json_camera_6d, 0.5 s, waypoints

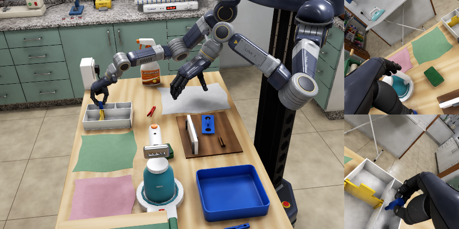R -345 -58 1630, -2 83 56, -100 1 -4, 9, tips 15 35 124, 24 60 125, 6 58 125, -10 43 56, -22 42 51. L 62 -85 1202, 5 82 56, 97 -17 17, 96, tips 15 12 123, 21 -106 124, 4 -106 125, -13 -107 122, -28 -104 102. Base. Camera 936, -4 -82 -57
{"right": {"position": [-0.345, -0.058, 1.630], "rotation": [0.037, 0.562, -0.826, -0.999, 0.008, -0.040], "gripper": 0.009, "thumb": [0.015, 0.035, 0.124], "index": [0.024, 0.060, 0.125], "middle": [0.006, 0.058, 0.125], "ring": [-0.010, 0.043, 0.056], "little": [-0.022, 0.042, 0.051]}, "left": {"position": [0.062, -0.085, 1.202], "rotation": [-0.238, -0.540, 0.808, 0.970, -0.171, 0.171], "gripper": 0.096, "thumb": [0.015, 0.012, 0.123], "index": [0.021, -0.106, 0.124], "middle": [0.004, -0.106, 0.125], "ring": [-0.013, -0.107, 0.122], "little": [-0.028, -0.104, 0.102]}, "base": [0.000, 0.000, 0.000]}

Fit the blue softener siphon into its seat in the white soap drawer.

{"right": {"position": [-0.343, -0.041, 1.642], "rotation": [0.037, 0.563, -0.826, -0.999, 0.010, -0.038], "gripper": 0.000, "thumb": [0.017, 0.052, 0.118], "index": [0.022, 0.051, 0.121], "middle": [0.005, 0.049, 0.121], "ring": [-0.010, 0.043, 0.056], "little": [-0.022, 0.042, 0.051]}, "left": {"position": [0.062, -0.084, 1.202], "rotation": [-0.238, -0.540, 0.808, 0.970, -0.172, 0.171], "gripper": 0.096, "thumb": [0.015, 0.012, 0.123], "index": [0.021, -0.106, 0.124], "middle": [0.004, -0.106, 0.125], "ring": [-0.013, -0.107, 0.122], "little": [-0.028, -0.104, 0.102]}, "base": [0.000, 0.000, 0.000]}
